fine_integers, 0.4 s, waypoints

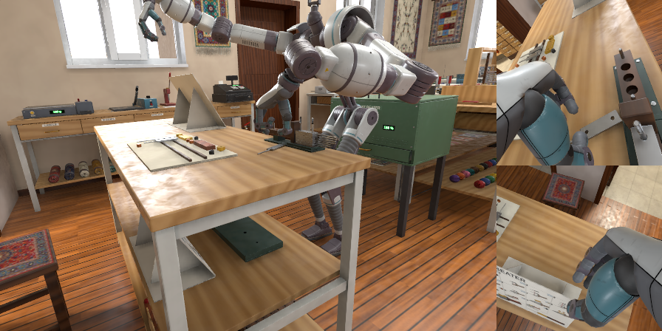R 853 -383 1299, -51 19 -84, 86 11 -50, 30, tips 21 33 153, 30 83 154, 6 83 154. L 673 499 867, 0 0 -100, -45 89 0, 19, tips 24 -30 133, 25 -84 135, 9 -54 93. Camera 1108 1272 1034, -39 -88 -29, -91 42 -4
85305,-38276,129906,-17819,-18785,3020,2959,2137,3293,15300,3007,8265,15434,626,8318,15438,67291,49851,86679,7302,-30507,29,1922,2416,-2953,13294,2545,-8413,13504,873,-5418,9273

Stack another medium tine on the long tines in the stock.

85340,-38285,129887,-17818,-18784,3023,2939,2145,3265,15304,3004,8272,15432,629,8327,15435,66122,49017,81879,7325,-30591,-7,1761,2418,-3144,13339,2545,-8513,13504,845,-5419,9329
